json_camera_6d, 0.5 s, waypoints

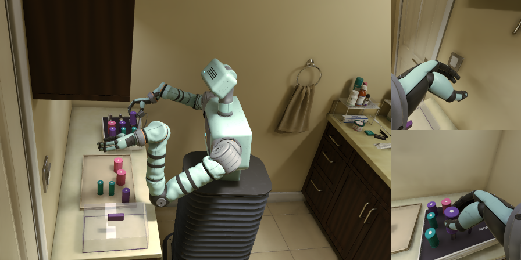R -319 -81 1925, -37 91 -19, -92 -33 23, 26, tips 14 19 105, 18 58 105, 3 57 105. L -330 45 1342, -96 5 29, 24 -40 88, 31, tips 13 -17 104, 18 -61 105, 4 -61 105. Base. Camera 2013, 14 -83 -53
{"right": {"position": [-0.319, -0.081, 1.925], "rotation": [-0.142, -0.262, -0.955, -0.917, -0.327, 0.227], "gripper": 0.026, "thumb": [0.014, 0.019, 0.105], "index": [0.018, 0.058, 0.105], "middle": [0.003, 0.057, 0.105]}, "left": {"position": [-0.330, 0.045, 1.342], "rotation": [-0.163, -0.915, -0.368, 0.243, -0.399, 0.884], "gripper": 0.031, "thumb": [0.013, -0.017, 0.104], "index": [0.018, -0.061, 0.105], "middle": [0.004, -0.061, 0.105]}, "base": [0.000, 0.000, 0.000]}

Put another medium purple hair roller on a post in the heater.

{"right": {"position": [-0.321, -0.057, 1.941], "rotation": [-0.116, -0.259, -0.959, -0.911, -0.358, 0.207], "gripper": 0.011, "thumb": [0.015, 0.030, 0.102], "index": [0.018, 0.050, 0.103], "middle": [0.003, 0.054, 0.104]}, "left": {"position": [-0.330, 0.045, 1.342], "rotation": [-0.163, -0.915, -0.369, 0.243, -0.400, 0.884], "gripper": 0.031, "thumb": [0.013, -0.017, 0.104], "index": [0.018, -0.061, 0.105], "middle": [0.004, -0.061, 0.105]}, "base": [0.000, 0.000, 0.000]}
